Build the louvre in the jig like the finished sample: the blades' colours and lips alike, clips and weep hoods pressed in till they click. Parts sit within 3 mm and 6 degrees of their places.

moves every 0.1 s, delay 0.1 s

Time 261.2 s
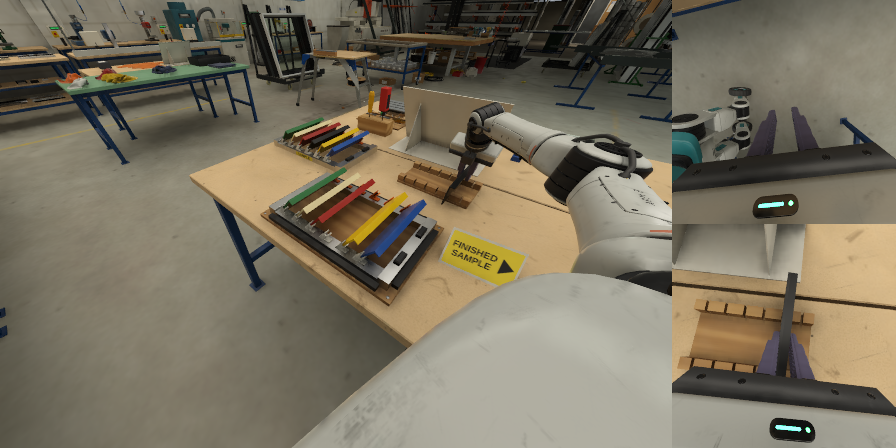C543 R615605426529587541575506434017e597544323 L384583245500600500426500567029e381525170 E466543

R502468498
R500467498
R495460495501500500500
R488456489502500502500
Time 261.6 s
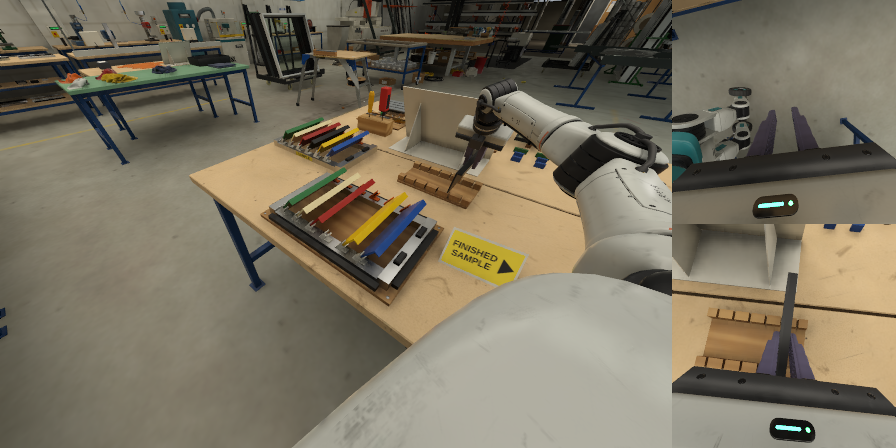C543 R615591425529587541575506434017e598541323 L384583245500600500426500567029e381525170 E466543

R474464480504500504500
R462477471505500506500
R453489466505499507500
R449496463505499508500
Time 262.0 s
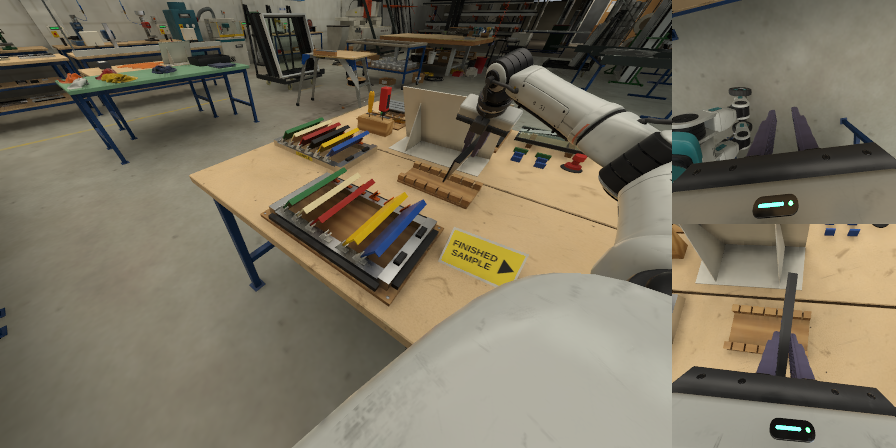C543 R603577415524585547574515435017e608538315 L384583245500600500426500567029e381525170 E466543

R446500462505500508500
R446501462505500508500
R446501462505499509500
R446501461505499509500
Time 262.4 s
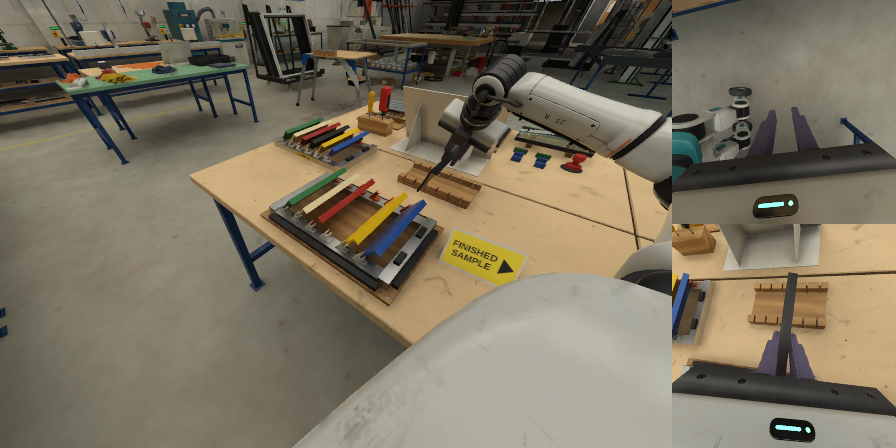C543 R580577398514582555572529437017e617536305 L384583245500600500426500567029e381525170 E466543

R445500461506499508500
R445500462506500508500
R446500463505500509500
R446502463505499508500
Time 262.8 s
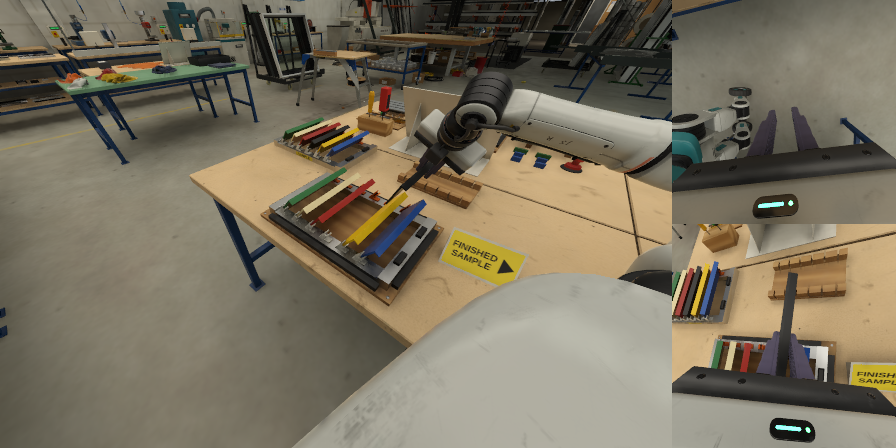C543 R557576382505578563568543441017e619535302 L384583245500600500426500567029e381525170 E466543

R445509468506499508500
R445518477505499507500
R453527490503499505500e474512530
R465533503502499503500e476510524
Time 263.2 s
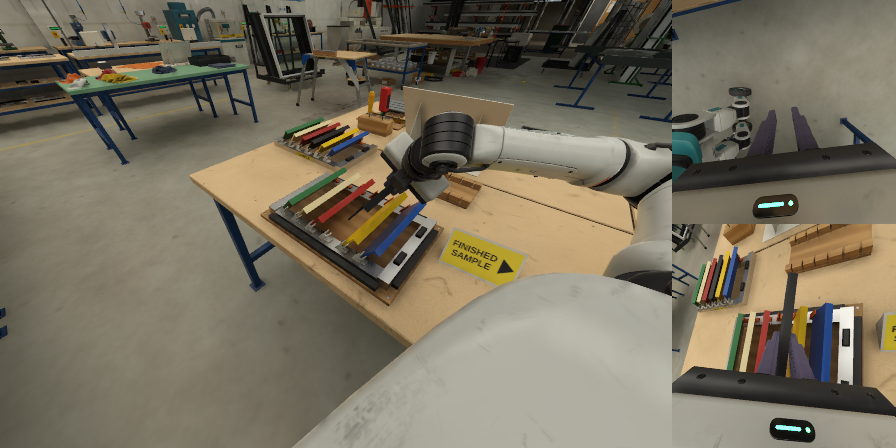C543 R534582370496572569564555446017e612538311 L384583245500600500426500567029e381525170 E466543

R477529508
R486522508
R493513505
hold
